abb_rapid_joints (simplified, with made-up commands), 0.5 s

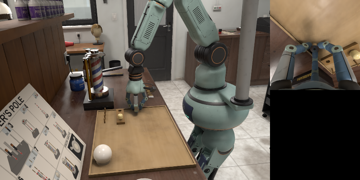R joints -14 22 126 -2 27 -7, 375 96 28, 0 0 -100, 92 39 0, 19, tips 0 -19 146, 15 9 146, -15 9 146. Torso joints 314. Base. Camera 454 982 494, -8 -92 -39, -99 10 -3
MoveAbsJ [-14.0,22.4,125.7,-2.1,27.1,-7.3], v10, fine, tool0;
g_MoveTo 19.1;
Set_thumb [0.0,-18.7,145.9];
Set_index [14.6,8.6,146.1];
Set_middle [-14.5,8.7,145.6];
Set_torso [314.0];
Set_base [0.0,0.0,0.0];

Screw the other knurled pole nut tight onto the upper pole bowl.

MoveAbsJ [-13.0,12.5,120.6,-1.2,42.1,-28.1], v200, fine, tool0;
g_MoveTo 3.9;
Set_thumb [0.0,-6.9,140.4];
Set_index [0.0,-0.4,137.5];
Set_middle [0.0,0.2,137.6];
Set_base [0.0,0.1,0.0];
